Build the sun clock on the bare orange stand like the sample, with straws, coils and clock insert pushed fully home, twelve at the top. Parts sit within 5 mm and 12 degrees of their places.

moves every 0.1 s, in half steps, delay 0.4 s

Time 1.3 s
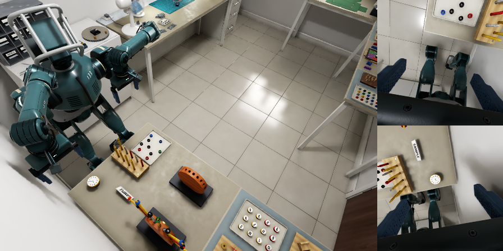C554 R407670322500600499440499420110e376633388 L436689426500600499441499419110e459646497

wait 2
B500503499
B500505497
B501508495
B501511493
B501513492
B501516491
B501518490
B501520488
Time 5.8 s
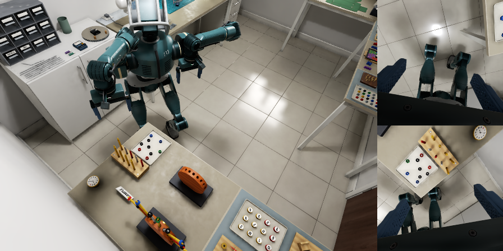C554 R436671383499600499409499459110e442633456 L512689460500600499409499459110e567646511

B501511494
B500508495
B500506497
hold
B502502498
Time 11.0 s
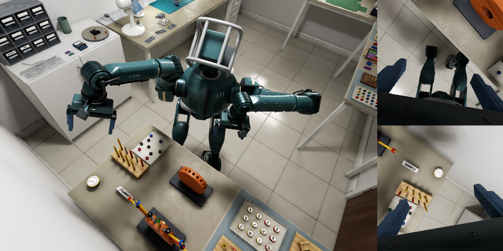C554 R422647348465590475410460482110e490629410 L554689373499600500401499510110e627646389

R426382575512482560500e500490517
R430374587517484562500e501488519
R440368600524488564500e499488520
R449364590521492565500e500490517
R457356555502494568500e497494514
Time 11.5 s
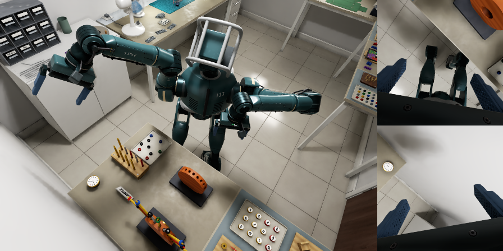C554 R399615365429563467449423462110e489626414 L554689373499600500401499510110e627646389

R468344527486492570500e495494508
R481336529478494572500e494496507
R498334539477500575500e495498504
R518350502477496573500e494504490
R535376446477490569500e489512472
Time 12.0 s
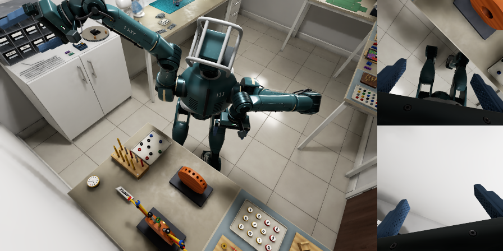C554 R388576382408512463505410458110e488624419 L554689373499600500401499510110e627646389

R544402419475490563500e488520462
R549420428469492559500e485524461
R550436453464498552500e486524463
R543454473461502543500e486524463
R539470489460510537500e482524464
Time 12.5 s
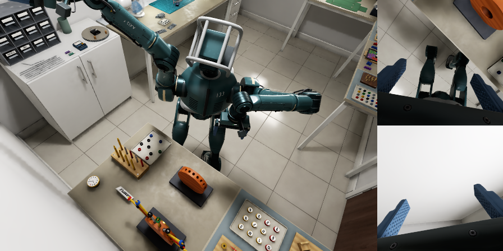C554 R394544377419454462556421477110e485625415 L554689373499600500401499510110e627646389

R533484509463524531500e479524467
R526498524464534522500e476526466
R520514529465538514500e474528467
R510536531465538503500e476528471
R500556528467538493500e479528472
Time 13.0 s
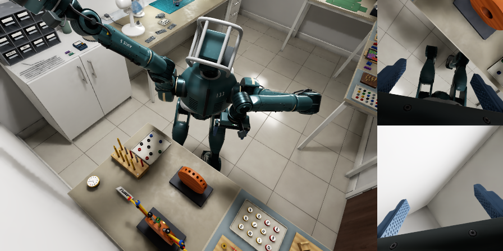C554 R406533372443419490582443494110e481632406 L554689373499600500401499510110e627646389

R492570524470538484500e479526474
R489574528472538477500e479524478
R500566539475544475500e479518484
R510558550480548476500e479514489
R515556550483548472500e480512493
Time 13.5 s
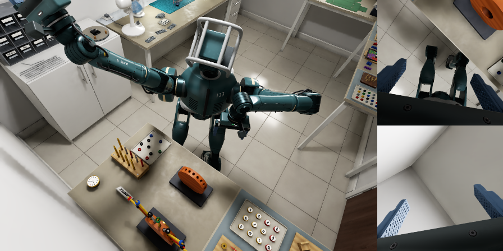C554 R407546380446425537576437482110e475639398 L554689373499600500401499510110e627646389

R516558541484544470500e481510495
R515558533484540470500e480508497
R516558526487534471500e485510493
R514556520487528471500e487510494
R513554517487526471500e486508497
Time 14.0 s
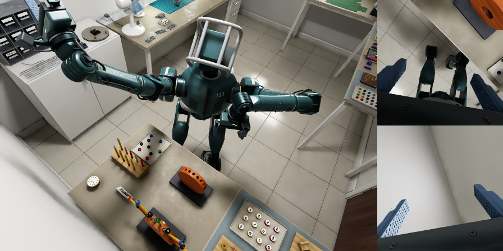C554 R409562391452447570546417468110e471643394 L554689373499600500401499510110e627646389

R511548511488522475500e486506497
R511544506491518476500e489506498
R510538505491514478500e491504499
R508532505493512481500
R508526503494510485500
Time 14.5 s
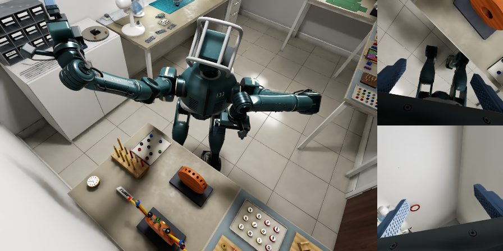C554 R412575395459465584518406470110e467645393 L554689373499600500401499510110e627646389

R504520500496508489500
R504512499497504493500
R501506502
hold
hold
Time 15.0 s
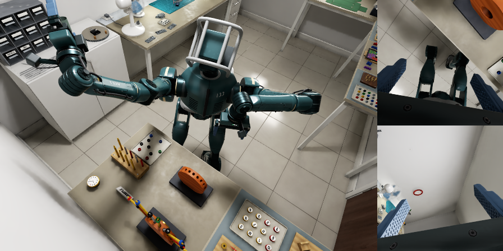C554 R415583396464476590499403474110e466646392 L554689373499600500401499510110e627646389

hold
hold
R500498500501502502500
R501492504502504506500
R503484507506506510500
R506476510510508515500
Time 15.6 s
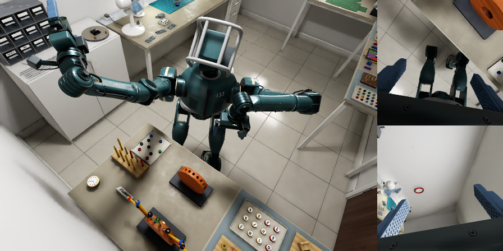C554 R415583396464477590497403475110e466646392 L554689373499600500401499510110e627646389

R508466510514512520500
R511456511518514525500
R515448511523516527500
R522444507529520532500
R526438501536522533500
